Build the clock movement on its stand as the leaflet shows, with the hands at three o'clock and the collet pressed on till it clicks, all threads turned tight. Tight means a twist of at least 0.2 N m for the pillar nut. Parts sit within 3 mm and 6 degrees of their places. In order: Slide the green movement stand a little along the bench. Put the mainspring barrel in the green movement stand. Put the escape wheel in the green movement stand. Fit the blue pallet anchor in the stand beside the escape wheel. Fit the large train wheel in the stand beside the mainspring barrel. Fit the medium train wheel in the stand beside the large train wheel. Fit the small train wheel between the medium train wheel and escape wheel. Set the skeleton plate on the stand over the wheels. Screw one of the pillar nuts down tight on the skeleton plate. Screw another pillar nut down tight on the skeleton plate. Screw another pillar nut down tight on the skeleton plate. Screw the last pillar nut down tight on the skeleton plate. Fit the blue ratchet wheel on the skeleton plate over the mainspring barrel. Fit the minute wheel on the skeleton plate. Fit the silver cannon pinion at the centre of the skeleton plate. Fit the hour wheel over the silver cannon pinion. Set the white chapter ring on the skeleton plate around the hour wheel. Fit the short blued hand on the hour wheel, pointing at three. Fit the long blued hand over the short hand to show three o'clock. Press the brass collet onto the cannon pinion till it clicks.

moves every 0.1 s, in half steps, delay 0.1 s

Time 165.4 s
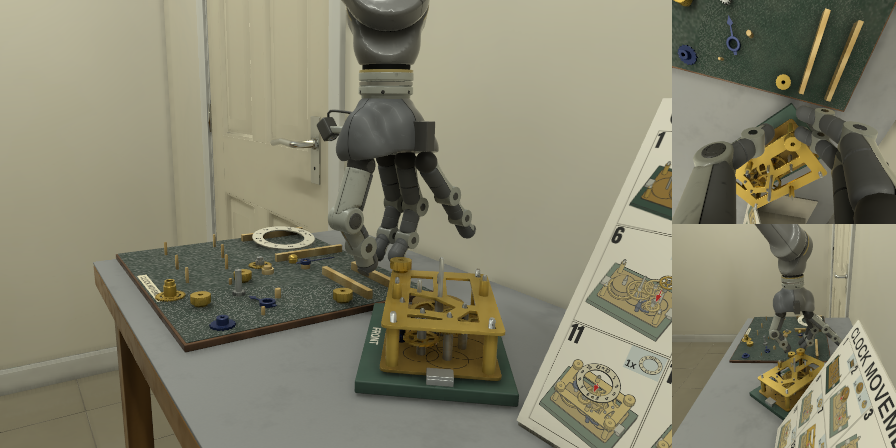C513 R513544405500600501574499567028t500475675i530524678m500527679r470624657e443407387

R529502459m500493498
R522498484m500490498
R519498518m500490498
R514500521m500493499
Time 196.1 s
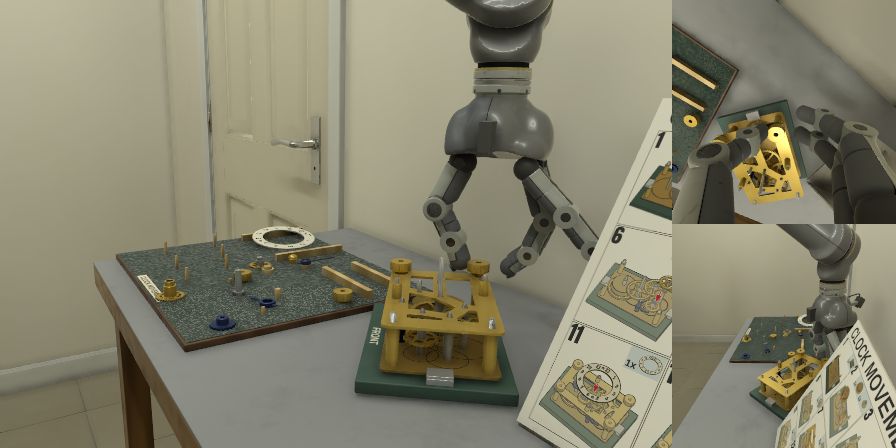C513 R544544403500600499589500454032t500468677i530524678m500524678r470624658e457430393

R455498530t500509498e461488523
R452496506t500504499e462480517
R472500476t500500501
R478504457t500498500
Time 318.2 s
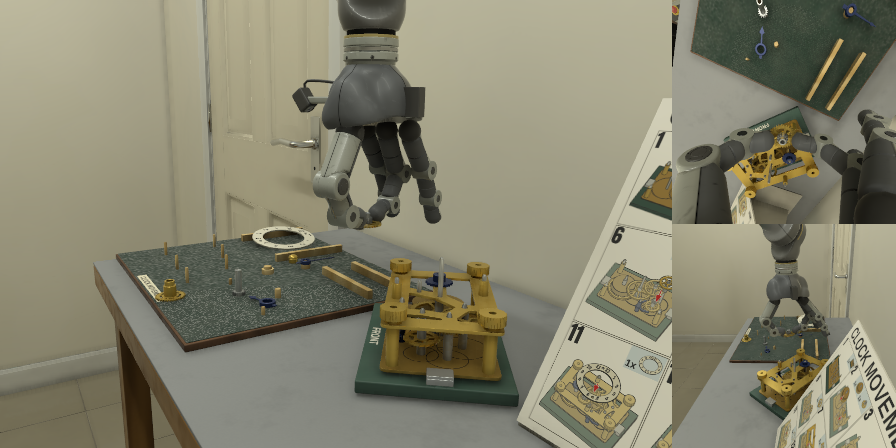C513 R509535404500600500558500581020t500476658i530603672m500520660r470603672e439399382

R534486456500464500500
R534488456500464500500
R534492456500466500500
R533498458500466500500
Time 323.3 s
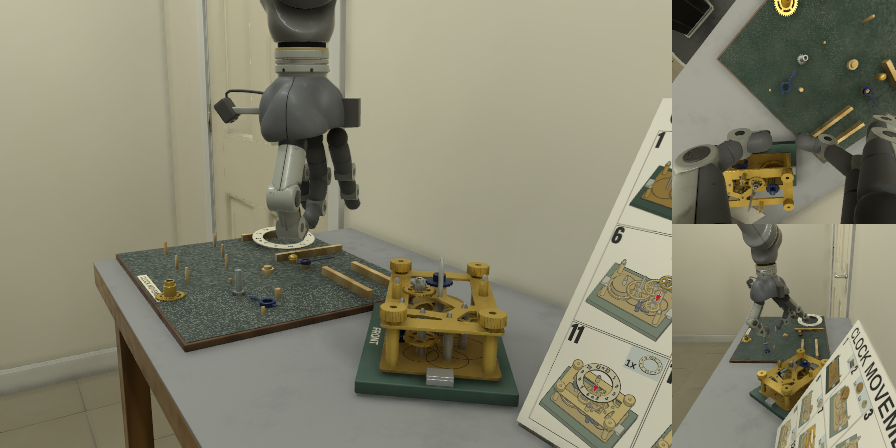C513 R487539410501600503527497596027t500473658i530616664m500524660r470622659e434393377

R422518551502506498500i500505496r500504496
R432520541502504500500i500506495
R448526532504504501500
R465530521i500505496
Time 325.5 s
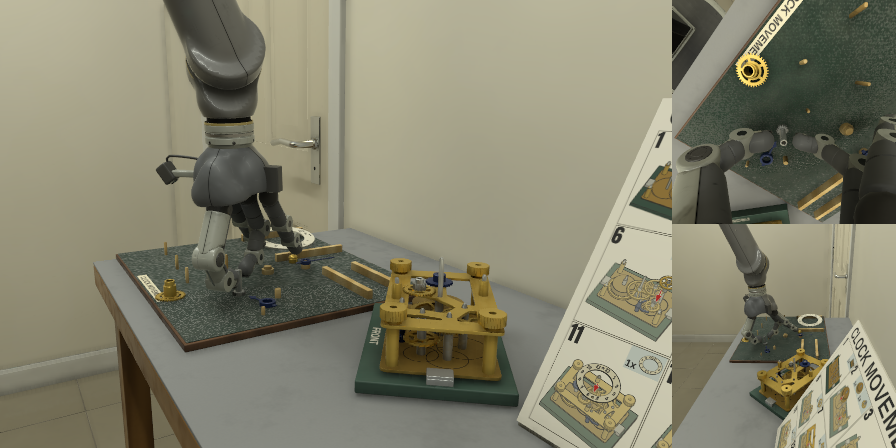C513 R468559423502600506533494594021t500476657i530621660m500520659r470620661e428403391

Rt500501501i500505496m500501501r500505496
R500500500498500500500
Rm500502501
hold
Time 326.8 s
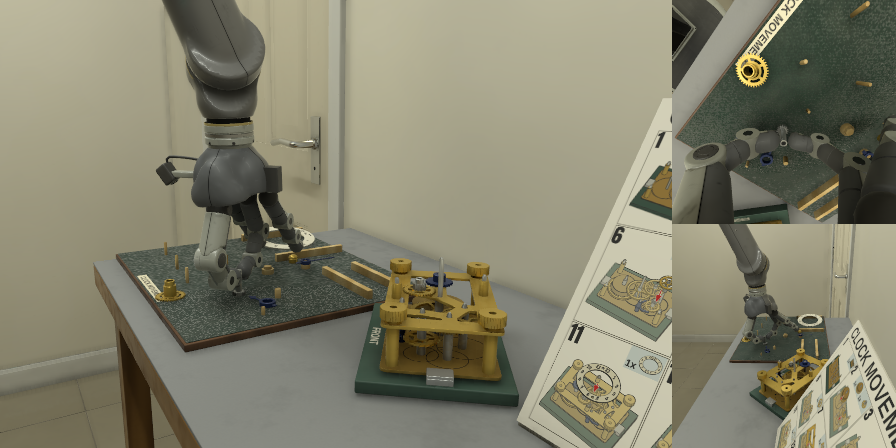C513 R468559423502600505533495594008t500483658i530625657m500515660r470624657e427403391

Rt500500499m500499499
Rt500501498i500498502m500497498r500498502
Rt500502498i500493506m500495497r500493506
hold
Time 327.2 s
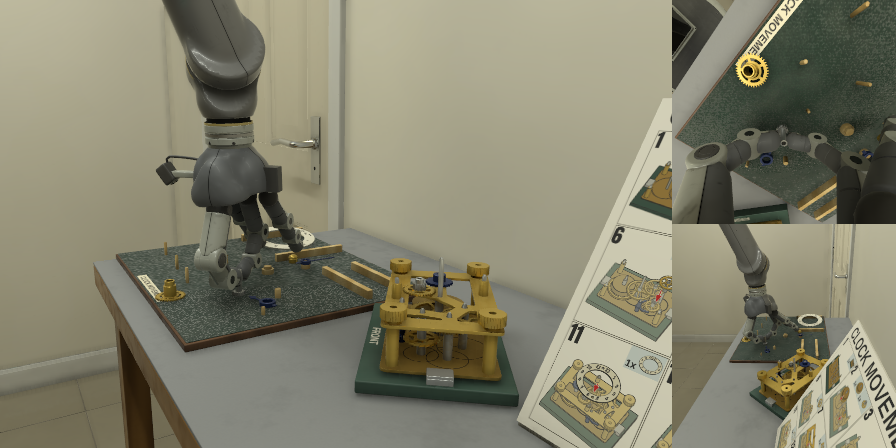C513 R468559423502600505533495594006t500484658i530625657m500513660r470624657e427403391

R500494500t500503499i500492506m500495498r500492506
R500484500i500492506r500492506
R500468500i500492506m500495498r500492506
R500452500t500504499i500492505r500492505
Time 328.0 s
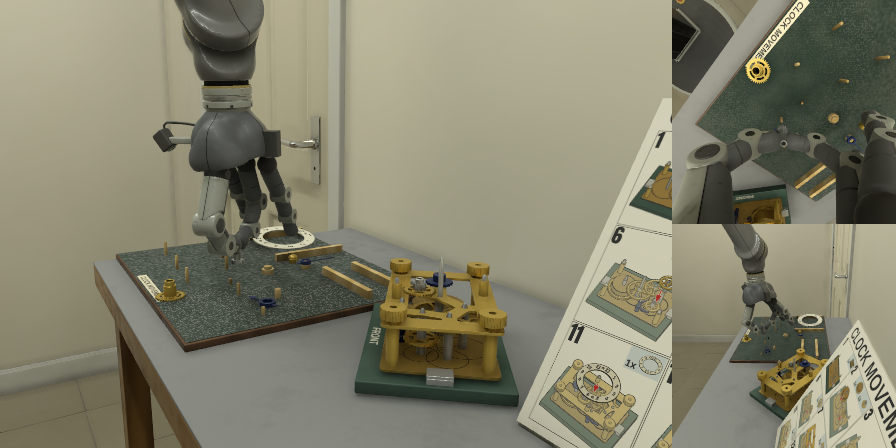C513 R468546423502600505533494594003t500485658i530604672m500512660r470604672e421395385

R500498500t500503498m500494497r500494503
Rr500494503
hold
R505498497
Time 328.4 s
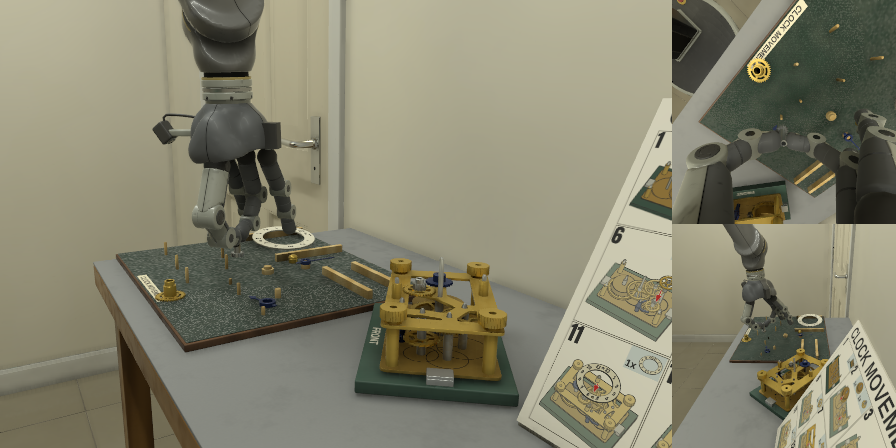C513 R468546423502600505533494594003t500485658i530600675m500512660r470596676e421395385

R514496491500502500500
R533490478500506500500
R552484466500510500500
R569478455502512500500
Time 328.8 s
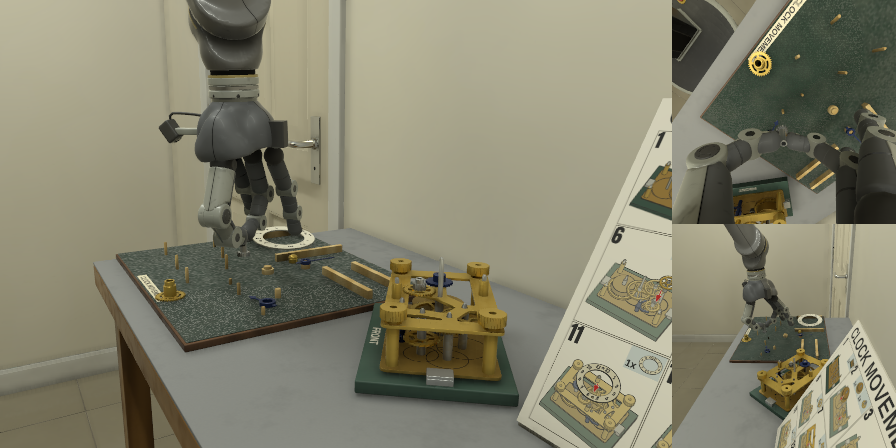C513 R471545420502600505534494594003t500485658i530600675m500512660r470595676e423394384

R578474449502514500500
R583474446500516500500
R583474446500516500500
R583474446500516500500
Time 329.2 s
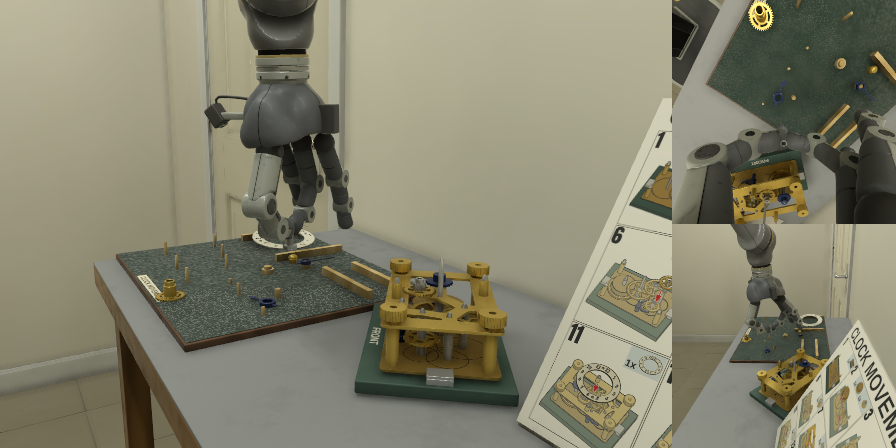C513 R488539410503600506544494589003t500485658i530600675m500512660r470595676e431392378

R583474444500516500500
R583474446500516500500
R583474446500516500500
R578476449500514500500e531510490
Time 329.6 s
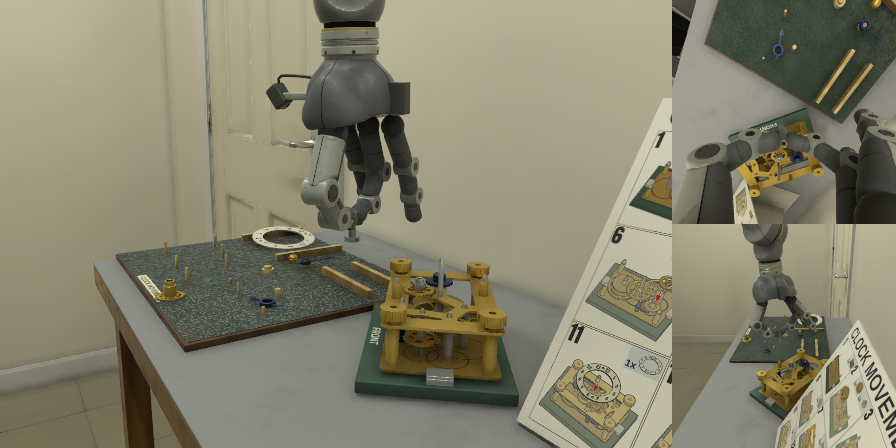C513 R506533398503600506555493583003t500485658i530600675m500512660r470595676e439392373

R569480455500512500500
R556488465500512500500
R545498470500510498500
R533510476500506498500
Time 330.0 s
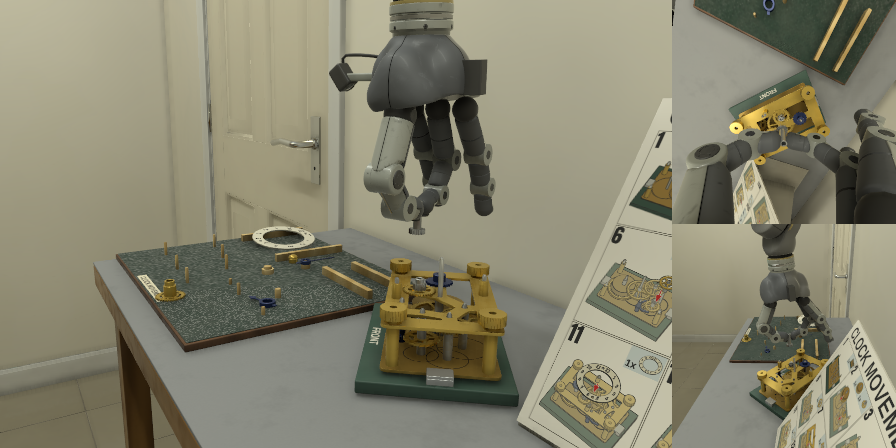C513 R521529388503600506563494577003t500485658i530600675m500512660r470595676e446395371

R517520487
R507520495500502500500
R502510500
hold
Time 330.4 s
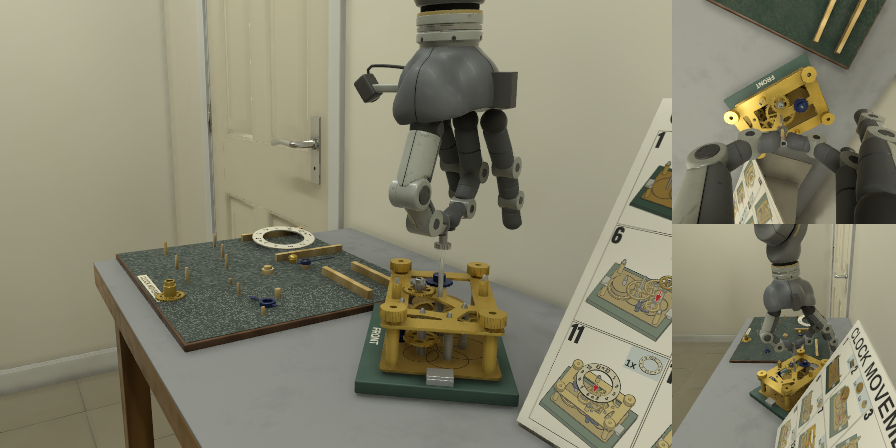C513 R526533385504600506566493575003t500485658i530600675m500512660r470595676e450397370

hold
hold
hold
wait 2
R500506500
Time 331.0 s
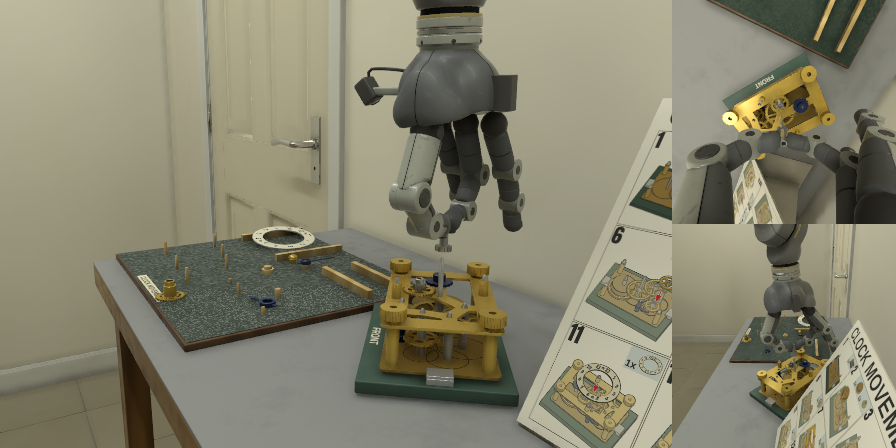C513 R526533385504600506566493575003t500485658i530600675m500512660r470595676e450398371

R498510502
R500512502502500500500
R500512500
R500520498
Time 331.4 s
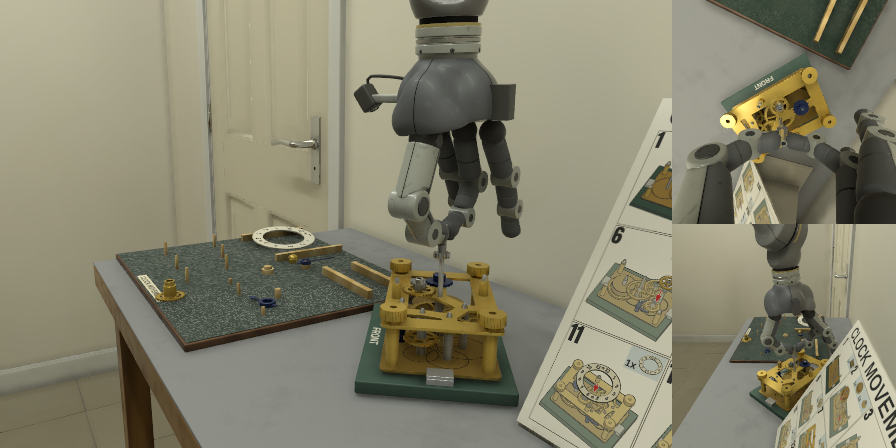C513 R526535385504600506566493575003t500485658i530600675m500512660r470595676e451398371

R500528500
R500532502
R500532500500500498500
R500526498
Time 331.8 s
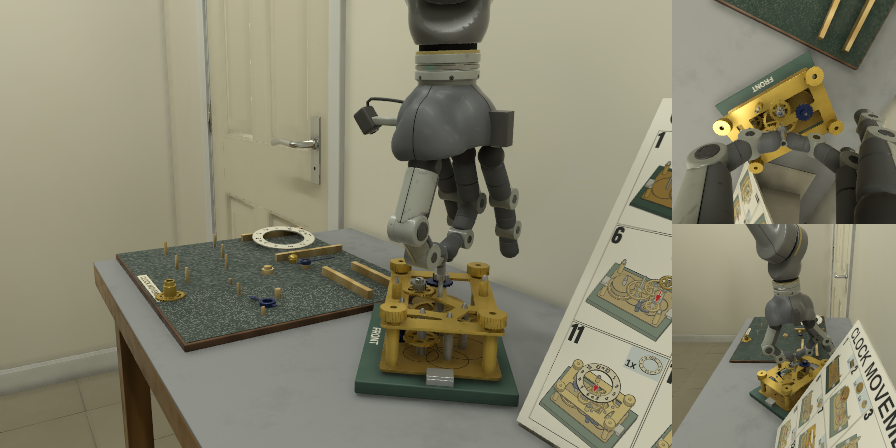C513 R526541385504600506566493575003t500485658i530600675m500511660r470595676e454401372

R498522500
hold
R500504500
hold
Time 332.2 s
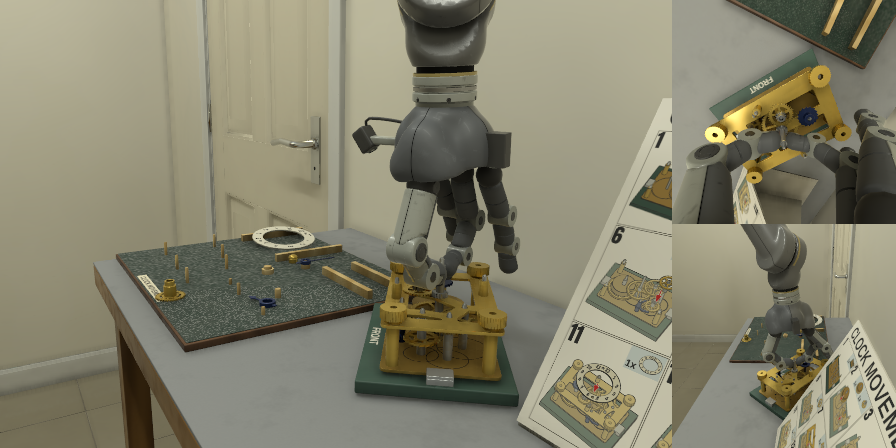C513 R526545385505600507565492575003t500485658i530600675m500511660r470595676e456403372

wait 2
Rt500501499m500497498
Rt500501500m500499500
Rt500499500m500501500
Rt500497500m500503500
Rt500496500m500504500
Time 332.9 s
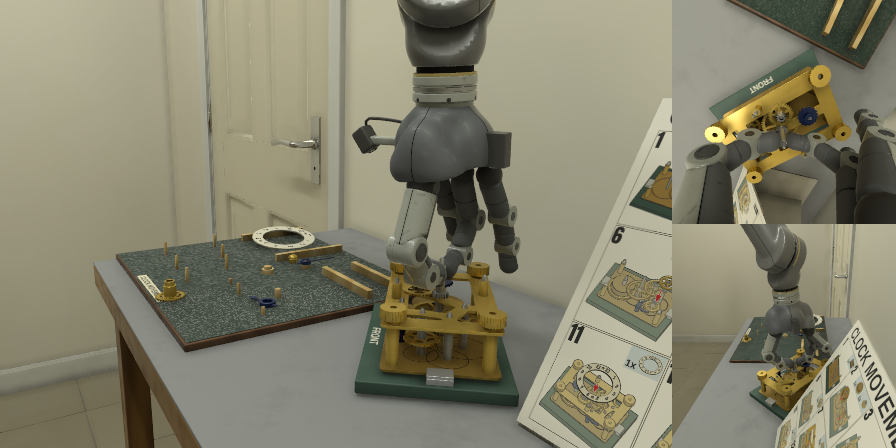C513 R526545385505600507565492575006t500484658i530600675m500513660r470595676e456403372

Rt500495500m500504500
Rt500498500i500508495m500504500r500510495
Rt500499500i500514491r500517491
Ri500519487r500519489
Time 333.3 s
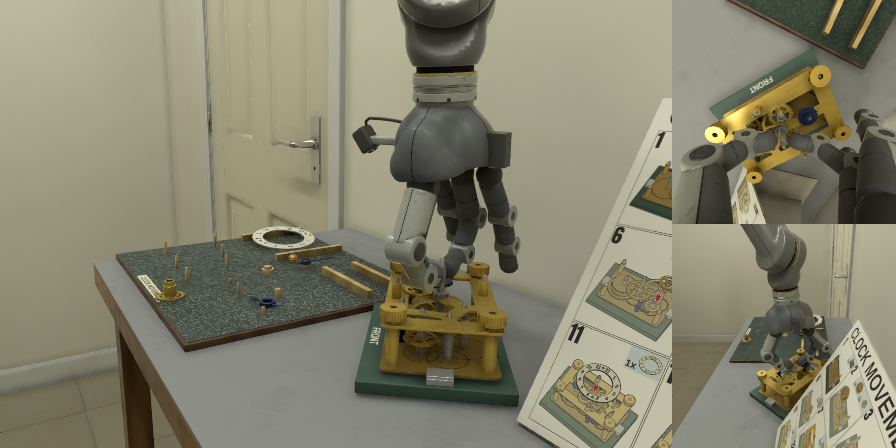C513 R526545385505600507565492575014t500480658i530601674m500517660r470597676e456403372

Ri500515489r500515490
R500492500i500511491r500511491
R500478500r500509492
R491466502i500504497r500507494
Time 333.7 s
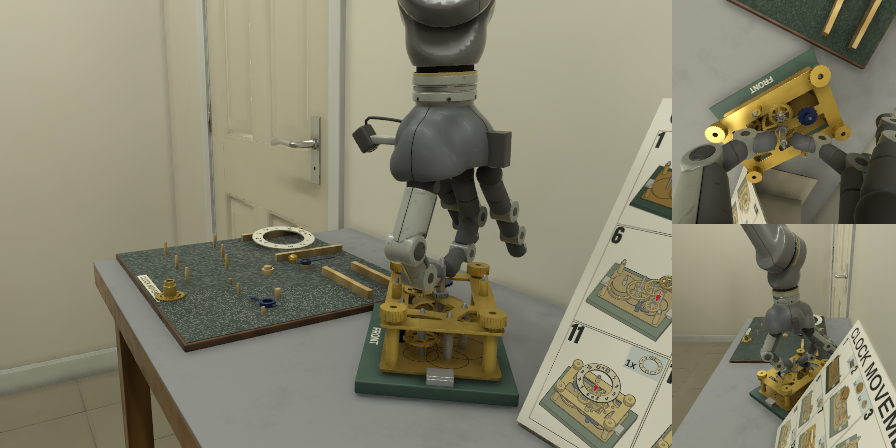C513 R526544385505600507565492575015t500480658i530621660m500518660r470618662e455402372

R478458510
R462464517i500501499e458474508
R446482524498502502500e456480515
R428500532e456482515
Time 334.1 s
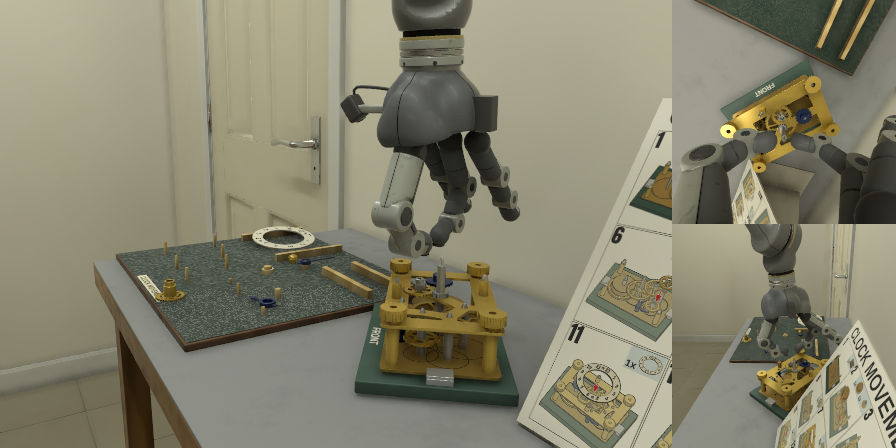C513 R522536387505600507565491575015t500480658i530625657m500518660r470624657e449397371

R414508539500502500500i500504497e450482516
R406510542500504500500e445484517
R401510543i500503497
R401512545498502502500
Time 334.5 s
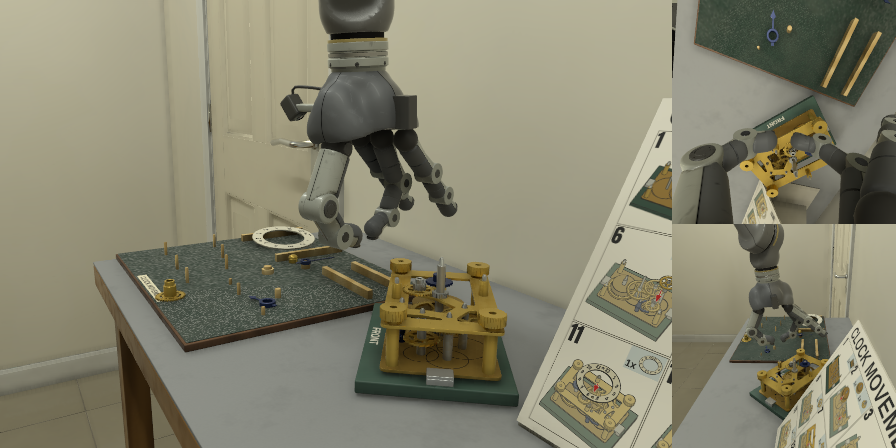C513 R501538396505600506568492573015t500480658i530625657m500518660r470624657e435392376

R401512543498504502500
R401510543
R401510543500502502500
R401510543500502502500
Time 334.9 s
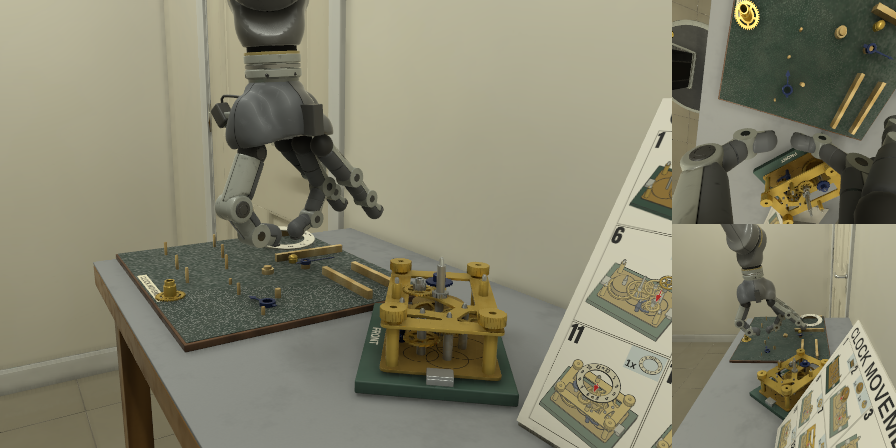C513 R482540404505600505569493572015t500480658i530625657m500518660r470624657e425390378

R403512545500504500500
R406512542e435504519
R415510538500502502500e439506516
R428512532500502502500e454506513
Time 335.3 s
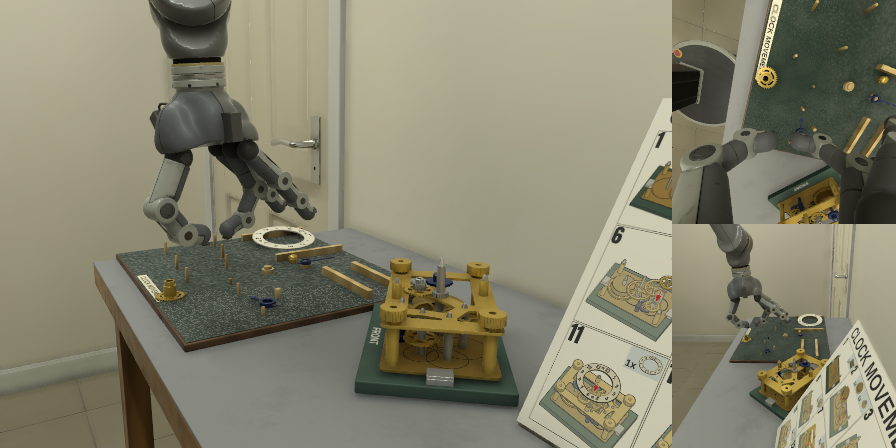C513 R458543415505600505571493570015t500480658i530625657m500518660r470624657e408391383

R444518525
R460524516
R478528510500500500500
R493522505
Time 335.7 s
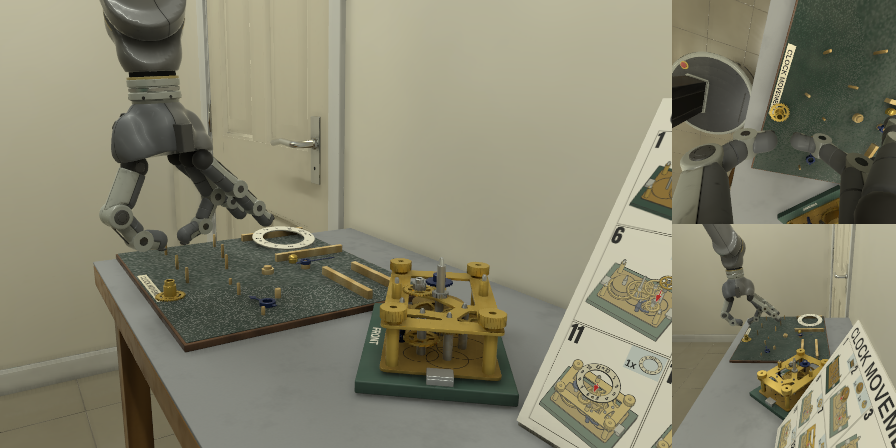C513 R446547420505600504571494570015t500480658i530625657m500518660r470624657e404393386

R500512500
R500502500
hold
hold
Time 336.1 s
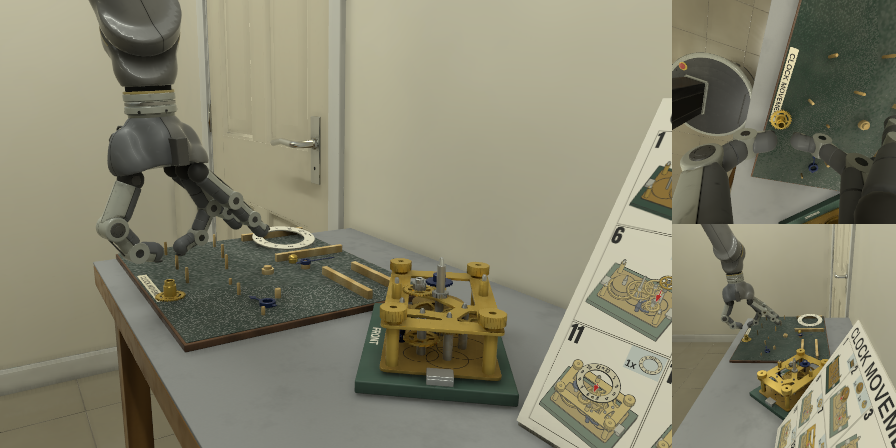C513 R446550420505600504572494569015t500480658i530625657m500518660r470624657e404394387

hold
hold
hold
R500514498t500496500m500504500
R502528498
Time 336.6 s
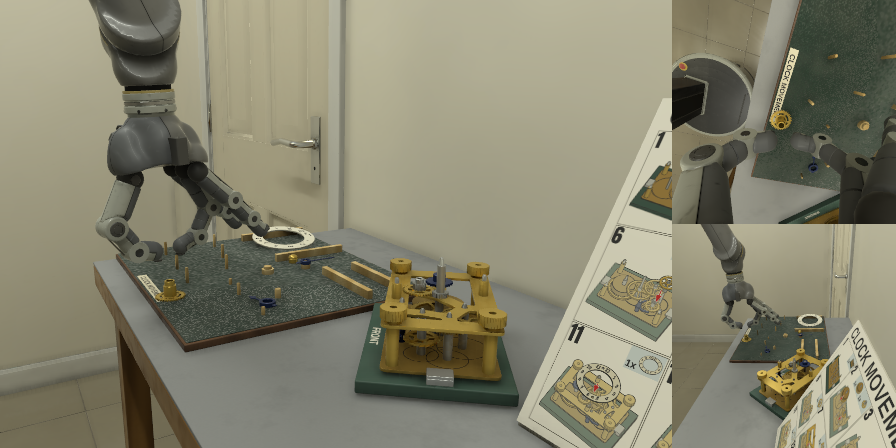C513 R446550420505600504572494570015t500479658i530625657m500518660r470624657e404394387

R502542498
R500550498
R500540500500502500500
R500526500
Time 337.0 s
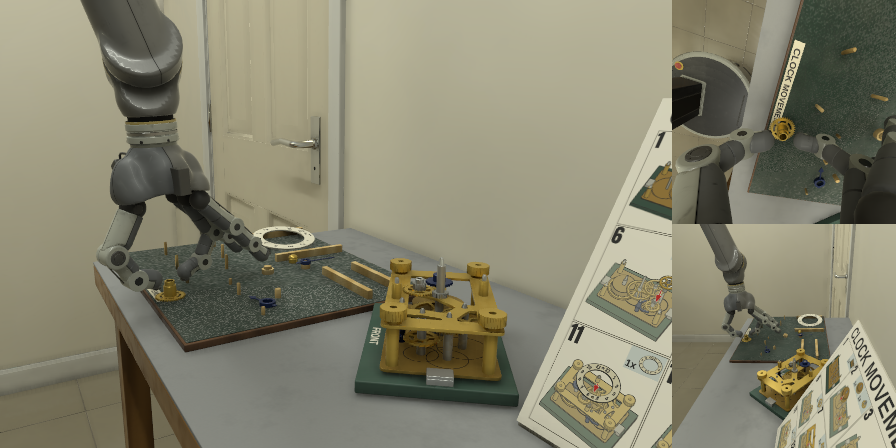C513 R446560420505600504572494569023t500476658i530625657m500522660r470624657e410401393

hold
hold
hold
hold
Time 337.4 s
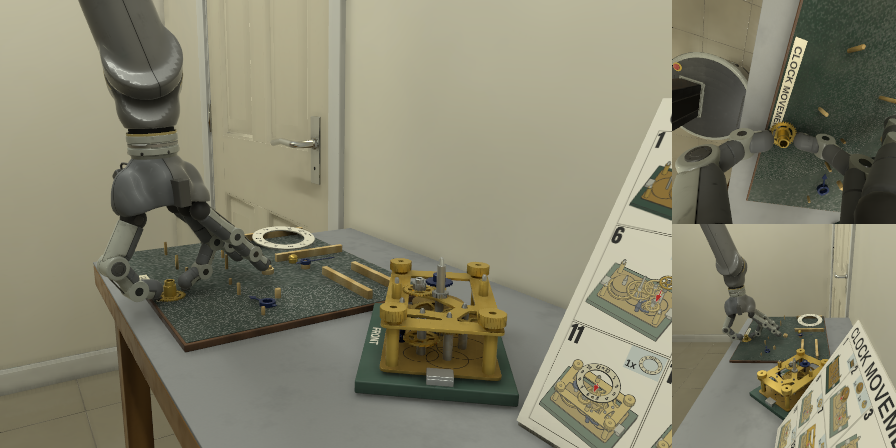C513 R446561420505600504572494569023t500476658i530625657m500522660r470624657e411402394

hold
Rt500507500m500495500
R500500500
Rm500495500
Rt500504500m500495500
Rt500498499m500499499
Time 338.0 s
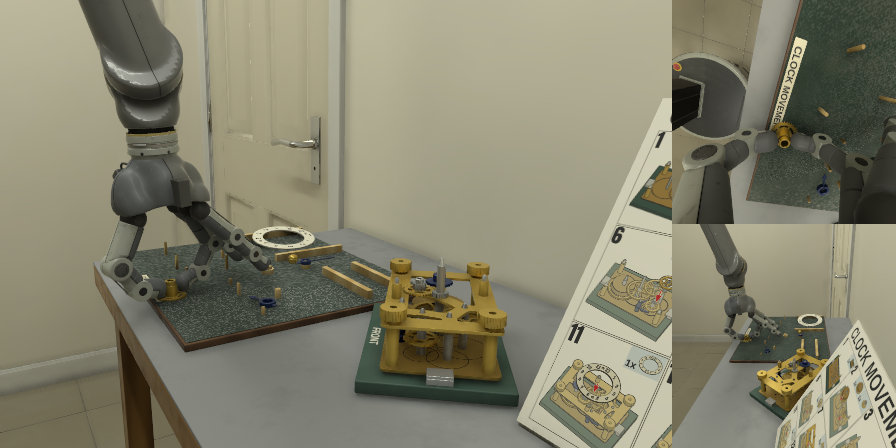C513 R446561420505600504572494569013t500481658i530625657m500518660r470624657e411402394

Rt500500499i500497503m500496498r500498502
Rt500501498i500493506m500494497r500493506
Ri500493506m500495497
R500494500t500504498i500492506m500495498r500492506
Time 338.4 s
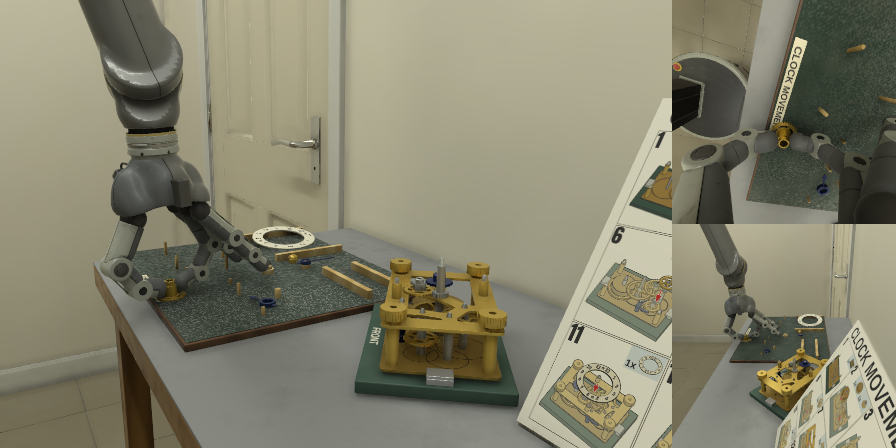C513 R446562420505600504572494569012t500481658i530622659m500516660r470622659e411402394

R500484500i500492506r500492506
R500470500i500492506r500492506
R500452498i500492505r500492505
R500448498i500492505m500495498r500492505
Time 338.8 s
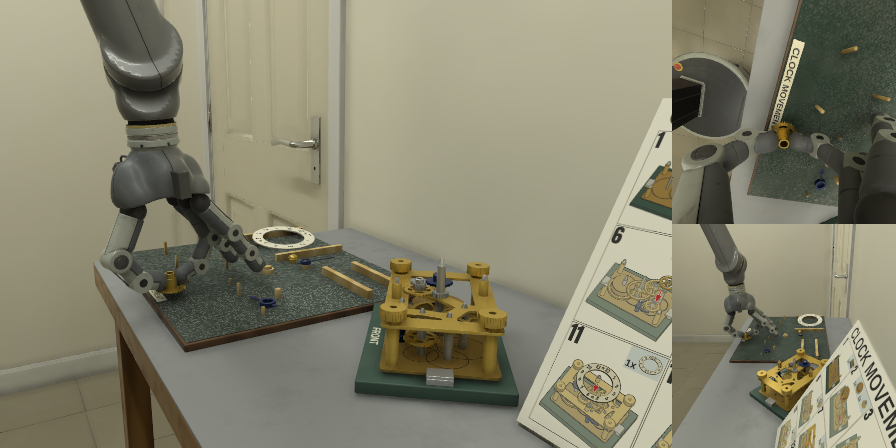C513 R446558420505600504572494569010t500481657i530613667m500515660r470612667e409399392

R500456500i500492505r500492505
R500474500i500492505r500492505
R500490500
hold
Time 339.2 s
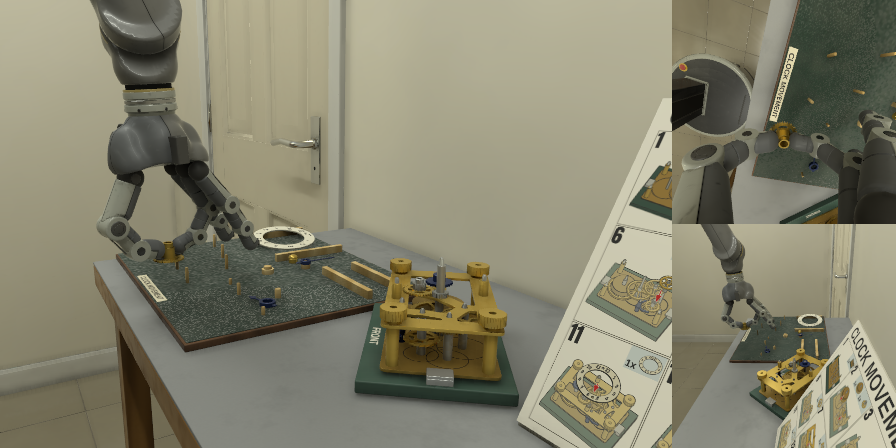C513 R446549420505600504572494569010t500482657i530603673m500515660r470603673e405394387

hold
R511498494
R527492487500498500500
R554486476
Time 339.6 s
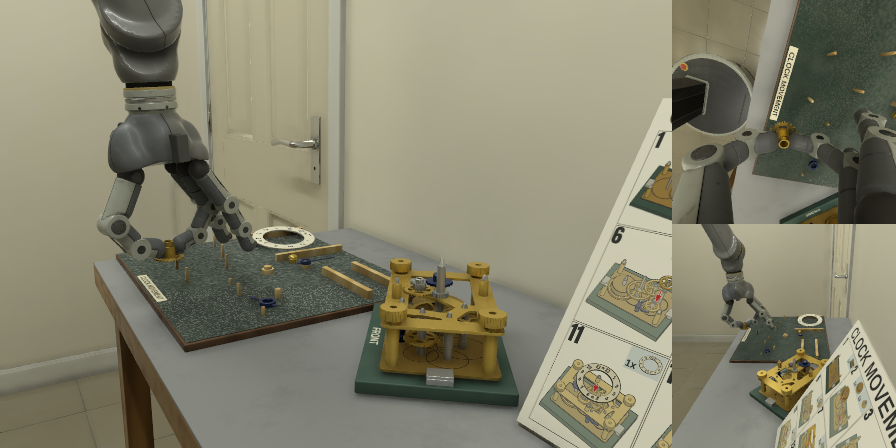C513 R447548419505600504572494569010t500482657i530600675m500515660r470599675e405394386

R576482467500498500500e544492487
R590478461500496500500e548492483
R592478460e551494480
R597476457500498500500e553496480
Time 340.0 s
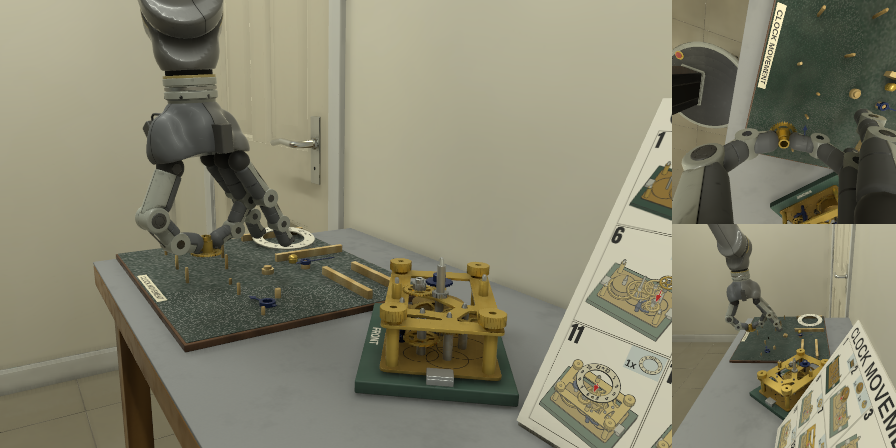C513 R465544412504600504570494571010t500482657i530600675m500515660r470599675e417391382

R597476457500498500500
R595476456500496500500
R594476458
R597476457498498498500
